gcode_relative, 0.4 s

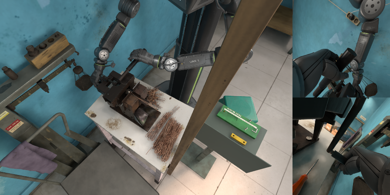R 488 -130 29, 0 17 -98, 93 35 7, 0, tips 11 44 100, 20 37 104, 2 40 105, -10 36 101, -23 40 92. L 293 -38 237, 50 -62 -60, -35 49 -80, 16, tips 13 -22 106, 18 -56 106, 3 -44 105, -11 -45 102, -23 -67 91. Base. Camera 591 525 925, -27 -42 -87, -82 57 -2

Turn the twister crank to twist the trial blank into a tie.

T1 G91 G1 X0.0 Y0.4 Z0.0
T1 M100 (thumb) -3.5 -20.1 12.6
T1 M100 (index) 2.7 10.4 5.6
T1 M100 (middle) -2.4 6.9 4.4
T1 M100 (ring) 0.0 1.2 1.2
T2 G91 G1 X21.7 Y5.2 Z52.5 A-12.6 B8.6 C1.0 S0.0
T2 M100 (thumb) 4.1 -29.9 -14.2
T2 M100 (index) -1.0 16.8 -5.3
T2 M100 (middle) 1.0 4.0 -4.0
T2 M100 (ring) 0.0 -2.6 0.1
T2 M100 (little) -0.1 3.6 0.1
